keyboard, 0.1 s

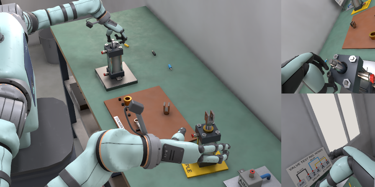R 113 575 566, 56 39 73, 80 -4 -59, 81, tips 13 -10 103, 18 89 104, 3 90 105. L -128 904 1494, 0 100 0, -99 0 14, 11, tips 14 -23 90, 15 -56 91, 5 -36 62. Base. Camera 1066, -2 62 78, 100 3 0

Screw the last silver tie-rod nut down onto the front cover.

L> x1
